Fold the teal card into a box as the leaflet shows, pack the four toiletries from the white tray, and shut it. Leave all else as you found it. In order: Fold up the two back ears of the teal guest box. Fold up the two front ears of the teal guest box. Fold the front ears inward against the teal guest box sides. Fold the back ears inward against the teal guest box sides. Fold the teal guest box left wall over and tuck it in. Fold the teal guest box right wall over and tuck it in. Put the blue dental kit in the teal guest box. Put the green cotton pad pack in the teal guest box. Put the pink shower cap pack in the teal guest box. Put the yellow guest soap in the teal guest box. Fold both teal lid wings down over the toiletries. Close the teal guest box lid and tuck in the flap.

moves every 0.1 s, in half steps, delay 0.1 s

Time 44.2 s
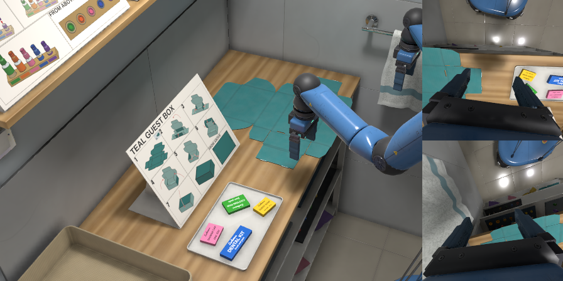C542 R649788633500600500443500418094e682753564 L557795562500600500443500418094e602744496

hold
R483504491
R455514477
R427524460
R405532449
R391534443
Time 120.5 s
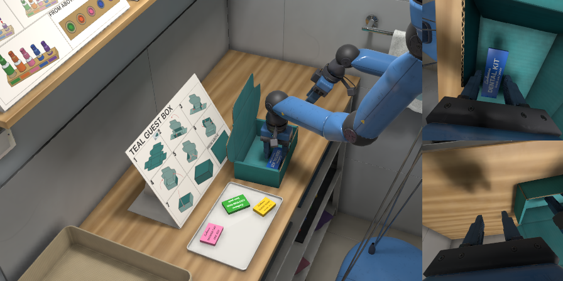C542 R570802630454587517465500406040e673754595 L539825587500600500406500535049e590748528

L497396493500494500500
L485422477499468504500
L472458457501442506500
L462482444501426508500
L459494437501420508500
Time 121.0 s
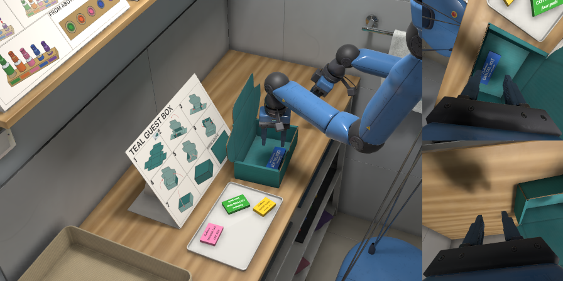C542 R570802630454587517465500406040e673754595 L535806580496600501400496506049e593750523

L459500439505418509500
L457500441507416509500
L457500441507416509500
L456500443507416509500
L457502441507416507500
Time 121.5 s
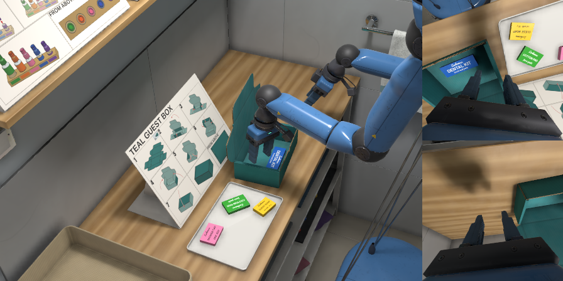C542 R570802630454587517465500406040e673754595 L523806564488599499427491433049e594752517

L457502441509416507500
L457502441509416509500
L457506441507416509500
L456524443507416509500
L460542445507420509500
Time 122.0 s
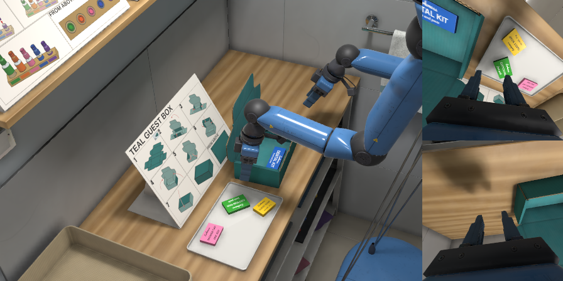C542 R570802630454587517465500406040e673754595 L511807547483598495499495400049e592752513

L467548454507436507500
L475544466505454505500
L489524482502476502500
L499506496
hold
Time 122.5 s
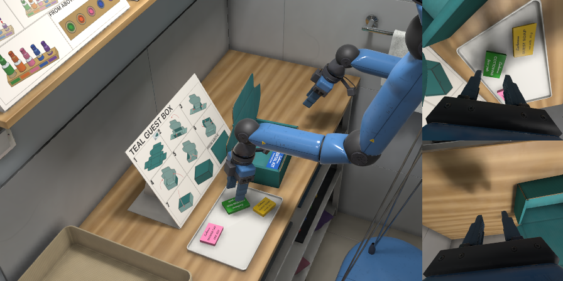C542 R570802630454587517465500406040e673754595 L504817538482598491542500409049e588751512

hold
hold
L500504500500500500515
L500526498
L500550498
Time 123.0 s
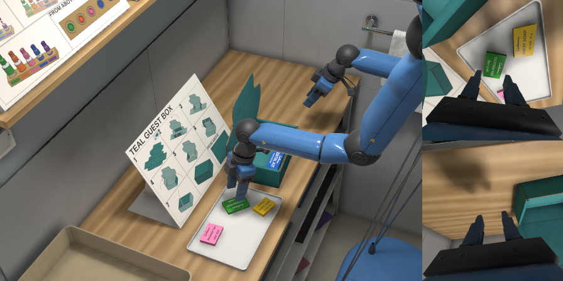C542 R570802630454587517465500406040e673754595 L504818538481598491542500409049e588751513

L500558498
L500550500500498502500
L500530500
hold
hold
